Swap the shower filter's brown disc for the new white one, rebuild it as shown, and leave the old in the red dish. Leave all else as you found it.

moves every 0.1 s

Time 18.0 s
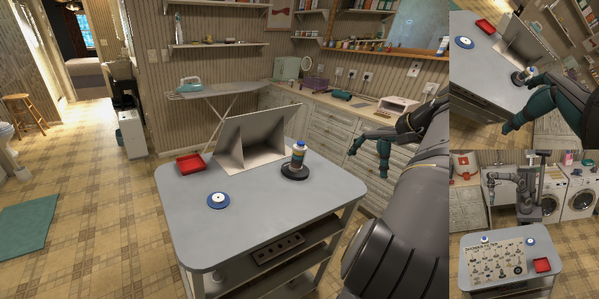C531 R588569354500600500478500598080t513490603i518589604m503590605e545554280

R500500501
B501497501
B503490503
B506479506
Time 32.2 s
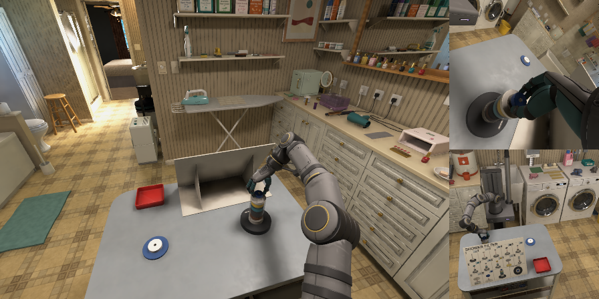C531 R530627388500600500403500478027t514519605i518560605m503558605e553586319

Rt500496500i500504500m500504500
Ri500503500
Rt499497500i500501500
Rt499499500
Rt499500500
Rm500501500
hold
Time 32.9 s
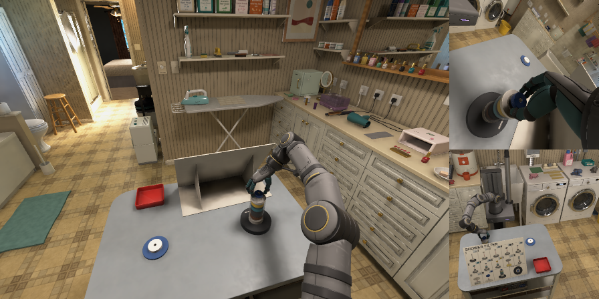C531 R530627388500600500403500478035t513515605i518562605m503563605e553586319

Rt500501500
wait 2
R500500501500522500500
R500500501500546500500
R500499499500566500500
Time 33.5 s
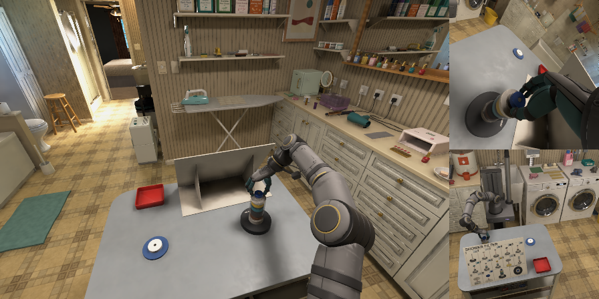C531 R530627388501600500400501504034t513516605i518562605m503563605e556581314

R501500498500573500500
R501501498500575500500
R502502499500575500500
R502501499501573500500
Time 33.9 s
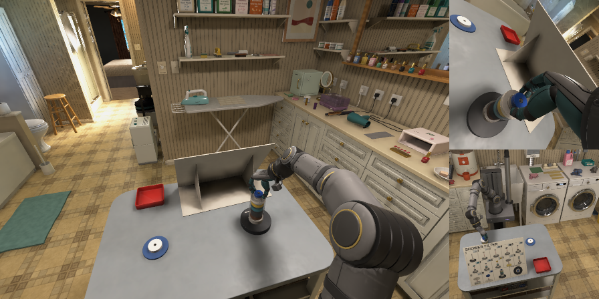C531 R530627388501600499435502576034t513516605i518562605m503563605e552563297

R501501500501570500500
R501499500501566500500
R500498501501562500500
R500497501501560500500
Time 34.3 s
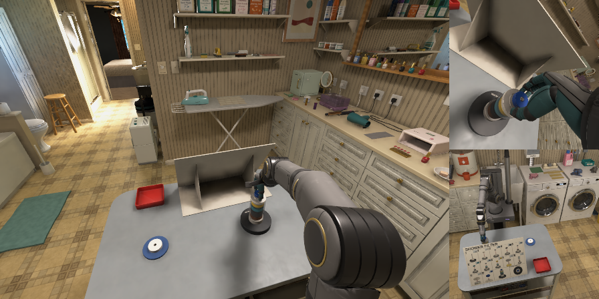C531 R530628388500600498501502600034t513516605i518562605m503563605e537555289

R500498501502562499500
R501498501502565498500
R501498502502570498500
R502498502501573498500
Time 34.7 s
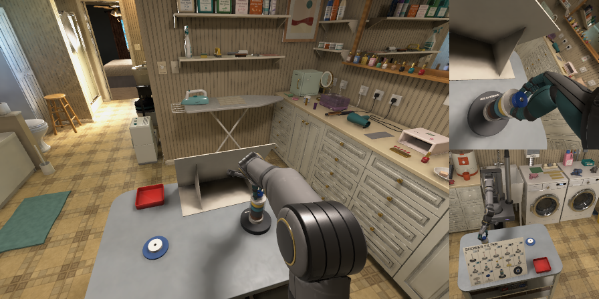C531 R530627388498600499566502575034t513516605i518562605m503563605e529556292

R501498502501575498500e479529547
R501499501500575498500
R500500500500575498500
R500500500499573498500
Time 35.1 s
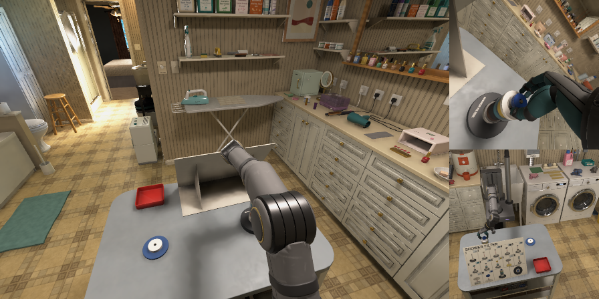C531 R530627388499600501600501502034t513516605i518562605m503563605e523566307

R499501499499555498500
hold
hold
Rt500502500i500497500m500499501
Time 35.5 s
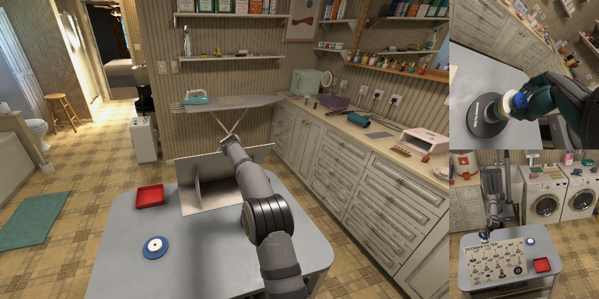C531 R530627388500600500594500465034t513516605i518562605m503563605e520578317

R500499499500501500500t500505500i500495500m500496501
Ri500495500m500495500
Rt499505500i500495500m500494500
Rt500502499i499497499m500499499
Rt500510498i499493498m501497499
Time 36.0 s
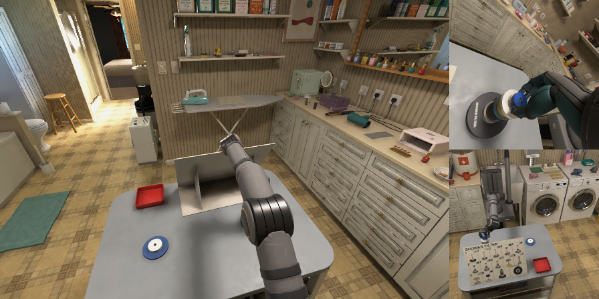C531 R530627388500600500593500464026t513520604i518559605m503558605e519579317

Rt501517495i499488496m501495498
Rt501520494i499486496m501494498
R500500500500497500500t502520494i499485496m500493498
R501499501500479500500
R501499501500457500500t501517495i500487496m500494498
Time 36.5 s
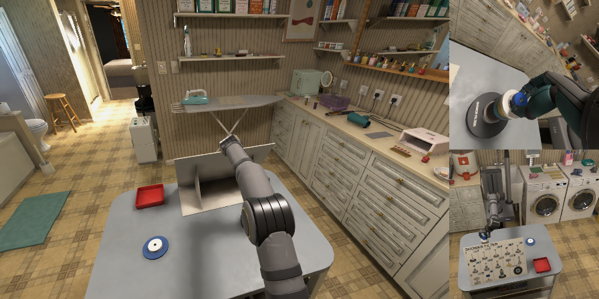C531 R530627388500600500596500474024t513521604i517558605m503557605e520577317

R501499501500438501500t501513497i500490498m500496499
R501499500500429501500
R501498500500426500500t502516496i500489497
R500499500500425500500t502519494i500488496m501495498
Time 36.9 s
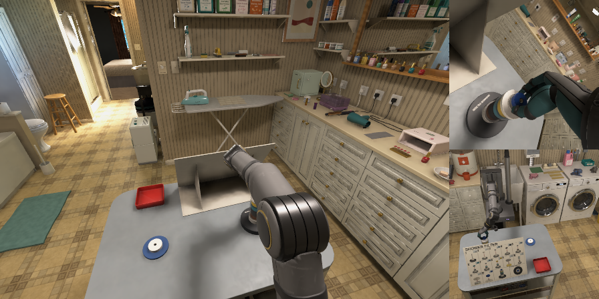C531 R530627388500600499588501548024t513520605i518557605m503557605e524562301

R500499500500427500500t502521493i500487496
R500499500500429501500i499487496
R500499500500433501500t502520494e526490477
R500499500501437501500i499486496m500494498
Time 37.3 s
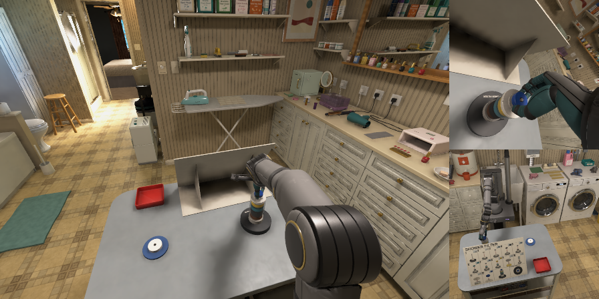C531 R530627388500600498528502596023t513522604i518558605m503557605e531555289

R501499501501440501500
R501499501501440501500
R501499501501438501500
R500498501500434502500
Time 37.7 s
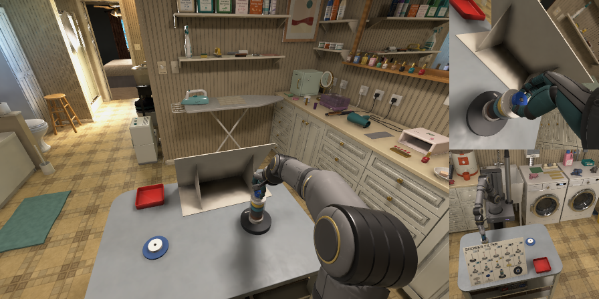C531 R530627388502600499462501592023t513522604i518558605m503557605e541556289

R500498501500429502500e554534534
R500498501500426503500
R500498501500425503500
R500498501500425502500
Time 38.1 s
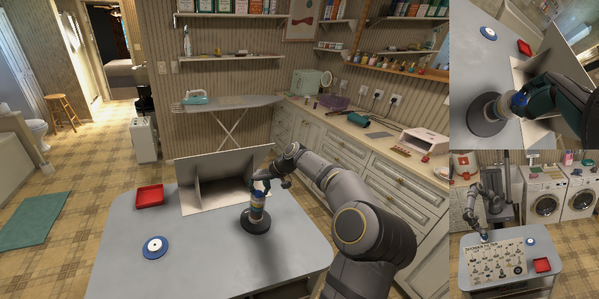C531 R530627388501600501407501536023t513521604i518558605m503556605e556568301

R500498501499427501500t502517495i499488497m500496499
R500499500499444501500t500507499i500495499m500499500
R500499500499467500500t499500500i500500499m500501500
Rt498499500i500501500m500502500
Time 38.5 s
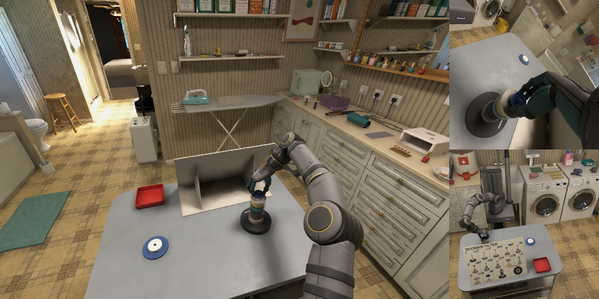C531 R530627388500600501402500478026t515520605i519559605m503557605e554585318

Rt498499500i500501500m500503500
Rt499498500i500502500m500503500
Rt499496500i500503500m500504500
hold
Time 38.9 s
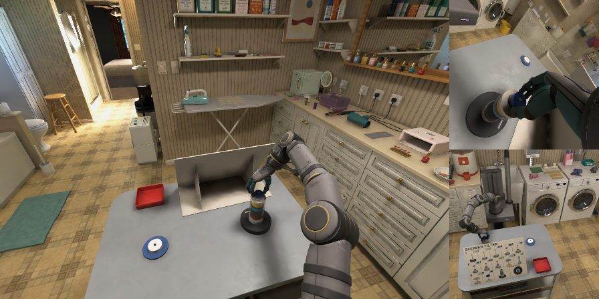C531 R530626388500600500403501477030t513518605i519562606m503560605e553586319

hold
Ri499500500
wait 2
R500500500500523500500
R500500500500546500500t500501500m501501500
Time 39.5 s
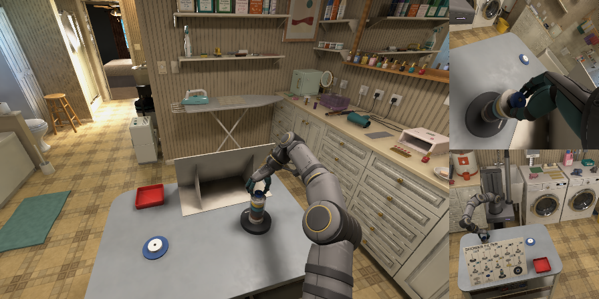C531 R530627388501600500401501487034t513515605i518563606m503562605e554586318

R501499499500566500500
R501500498500573501500
R501501499500575501500
R501502499500575500500
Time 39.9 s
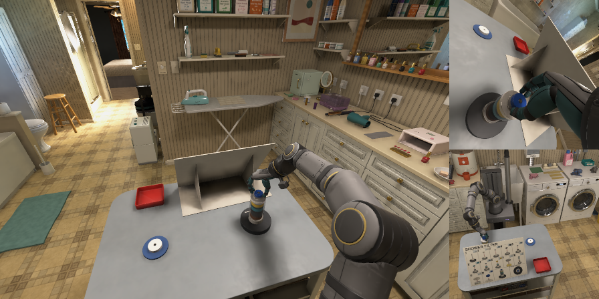C531 R530627388500600499420501560034t513516605i518563606m504563605e556567300

R502501499500573500500
R502500499501570499500
R501499500501566500500
R500498501502562500500
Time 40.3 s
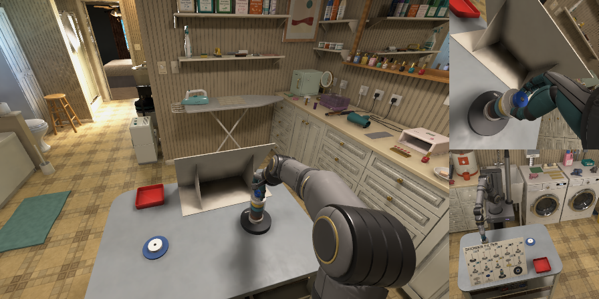C531 R530628388500600498485502599034t513516605i518563606m504563605e541556289

R500498501502560500500
R500498501502562499500
R501497502501565498500
R501497502501570498500
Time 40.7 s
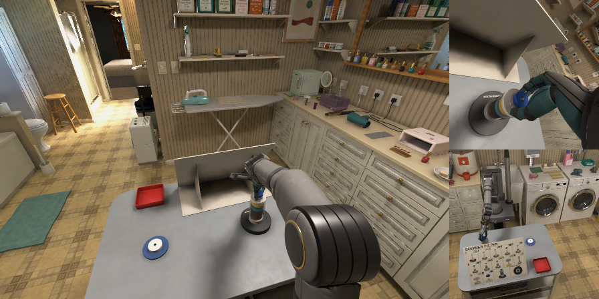C531 R530627388499600498550502586034t513516605i518563606m504563605e531555289

R502498502501573498500
R501499502501575498500
R501499501501576498500
R500499501500576498500
